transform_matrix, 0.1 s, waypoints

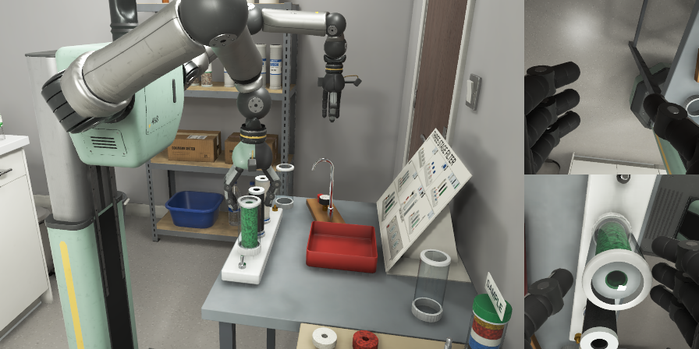R 367 -60 1020, -3 -1 -100, -96 -28 3, 64, tips 0 -41 145, 23 40 147, 0 41 147, -23 40 147. L 524 548 1103, 1 -1 -100, 11 -99 1, 52, tips 0 36 145, 23 -33 147, 0 -34 146, -23 -34 146. Base. Camera 572 -973 1429, -18 92 -34, 98 19 0
right matrix: 0.278 -0.960 -0.033 0.367 -0.961 -0.277 -0.011 -0.060 0.001 0.035 -0.999 1.020; gripper: 0.064; thumb: 0.000 -0.041 0.145; index: 0.023 0.040 0.147; middle: 0.000 0.041 0.147; ring: -0.023 0.040 0.147
left matrix: 0.994 0.109 0.005 0.524 0.109 -0.994 -0.013 0.548 0.004 0.013 -1.000 1.103; gripper: 0.052; thumb: 0.000 0.036 0.145; index: 0.023 -0.033 0.147; middle: 0.000 -0.034 0.146; ring: -0.023 -0.034 0.146
base: 0.000 0.000 0.000

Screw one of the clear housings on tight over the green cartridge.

right matrix: 0.280 -0.959 -0.032 0.367 -0.960 -0.280 -0.009 -0.060 0.000 0.034 -0.999 1.020; thumb: 0.000 -0.042 0.145; middle: 0.000 0.041 0.146; ring: -0.023 0.041 0.147
left matrix: 0.994 0.109 0.005 0.523 0.109 -0.994 -0.013 0.549 0.004 0.014 -1.000 1.103; index: 0.023 -0.033 0.146; middle: 0.000 -0.035 0.147; ring: -0.023 -0.033 0.147
